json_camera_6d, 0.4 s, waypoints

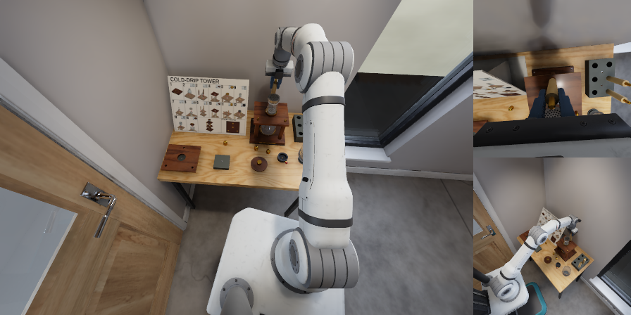R 183 -345 870, 1 41 91, 100 7 -4, 21. Camera 844, 0 -52 -85
{"arm": {"position": [0.183, -0.345, 0.870], "rotation": [0.080, -0.910, 0.407, 0.997, 0.069, -0.042], "gripper": 0.021}}

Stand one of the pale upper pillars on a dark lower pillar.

{"arm": {"position": [0.183, -0.345, 0.871], "rotation": [0.080, -0.910, 0.406, 0.997, 0.070, -0.040], "gripper": 0.032}}
